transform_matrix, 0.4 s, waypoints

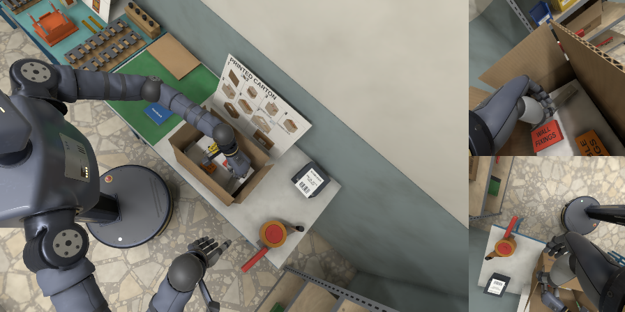R 448 -349 1172, 79 21 -57, -55 -15 -82, 42, tips 15 18 124, 21 75 125, 4 75 125, -12 76 122, -28 78 109. L 584 -113 981, -6 -4 -100, -53 85 0, 6, tips 15 -35 124, 19 -57 126, 4 -55 125, -12 -53 121, -28 -55 109. Base. Camera 402 -284 1969, 20 23 -95, 95 -29 13
right matrix: 0.256 -0.554 0.792 0.448 -0.967 -0.146 0.210 -0.349 -0.001 -0.819 -0.573 1.172; gripper: 0.042; thumb: 0.015 0.018 0.124; index: 0.021 0.075 0.125; middle: 0.004 0.075 0.125; ring: -0.012 0.076 0.122; little: -0.028 0.078 0.109
left matrix: -0.843 -0.535 -0.059 0.584 -0.533 0.845 -0.039 -0.113 0.071 -0.001 -0.998 0.981; gripper: 0.006; thumb: 0.015 -0.035 0.124; index: 0.019 -0.057 0.126; middle: 0.004 -0.055 0.125; ring: -0.012 -0.053 0.121; little: -0.028 -0.055 0.109
base: 0.000 0.000 0.000

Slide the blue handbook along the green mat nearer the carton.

right matrix: 0.256 -0.554 0.792 0.448 -0.967 -0.146 0.210 -0.348 -0.001 -0.819 -0.573 1.172; middle: 0.004 0.074 0.125
left matrix: -0.843 -0.535 -0.061 0.582 -0.533 0.845 -0.038 -0.109 0.072 0.000 -0.997 1.088; gripper: 0.076; thumb: 0.015 0.002 0.124; index: 0.021 -0.095 0.125; middle: 0.004 -0.095 0.125; ring: -0.012 -0.093 0.122; little: -0.028 -0.093 0.107
